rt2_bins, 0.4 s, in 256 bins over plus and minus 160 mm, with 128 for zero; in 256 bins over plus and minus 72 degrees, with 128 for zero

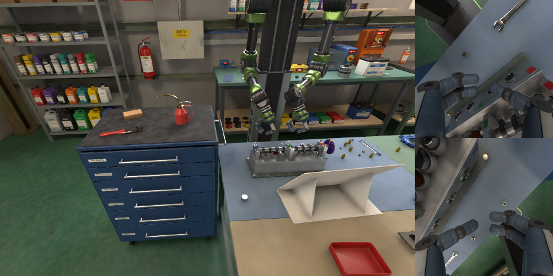R 362 -180 144, 0 0 -100, -74 -67 0, 16, tips 0 -17 130, 12 17 131, -12 16 130. L 362 18 143, 0 -1 -100, 75 66 -1, 16, tips 0 17 129, 12 -16 131, -12 -16 131. Base. Camera 1364 -581 802, -83 4 -56, 6 100 -2

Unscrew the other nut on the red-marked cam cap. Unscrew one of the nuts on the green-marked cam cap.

0 180 158 150 128 129 164 222 128 128 128 128 128 128 128 128 128 180 154 150 128 128 163 223 128 128 128 128 128 128 128 128 128 128 128 128
